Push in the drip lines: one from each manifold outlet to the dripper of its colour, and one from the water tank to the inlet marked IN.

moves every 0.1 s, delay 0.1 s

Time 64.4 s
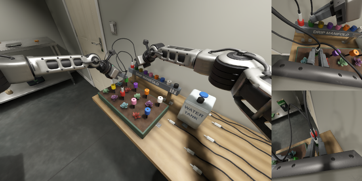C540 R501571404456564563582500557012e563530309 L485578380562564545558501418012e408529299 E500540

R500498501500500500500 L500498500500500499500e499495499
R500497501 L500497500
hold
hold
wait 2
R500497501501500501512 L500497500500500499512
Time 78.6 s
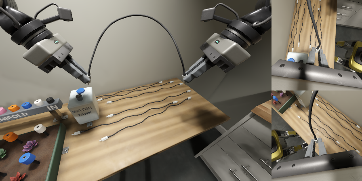C540 R540542318451586513525500597012e620515268 L461542317550586514526500403012e380511264 E500540

hold
L500500500
hold
hold
hold
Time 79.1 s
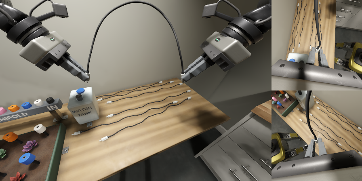C540 R539541318449585513526500597012e621515267 L461541318551585514526500404012e380511264 E500540

hold
hold
B500500505
B500500513
B500500523
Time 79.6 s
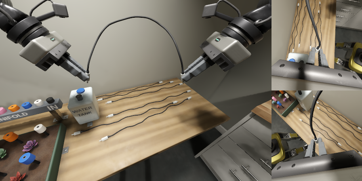C540 R539541318449585513526500597012e620515268 L461541318551585514526500404012e380511263 E500540

L499500500 B500500533
R499499500 B500500542
L499500500 B500500550
B500500557
B500500564
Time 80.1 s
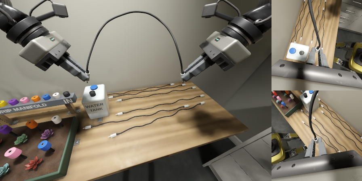C540 R538541318449585513526500597012e620515267 L461541318551585514526500404012e380512264 E500540

B500500569
R499500501 B500500574
B500500578
L499500499 B500500581
B500500582
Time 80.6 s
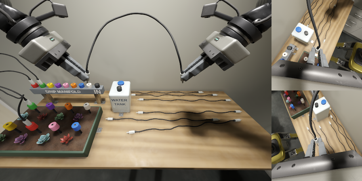C540 R538541318449585513526500597012e619515271 L461541318551585514526500404012e378512260 E500540

B500500583
B500500582
B500500580
B500500576
B500500572
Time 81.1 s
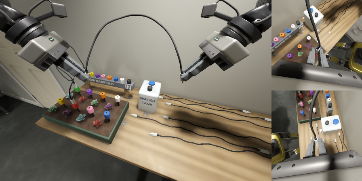C540 R538541318449585513526500597012e619515271 L460541317551585514526500404012e379512260 E500540

B500500567
B500500561
R501500499 L501500501 B500500553
B500500545
L501500500 B500500537
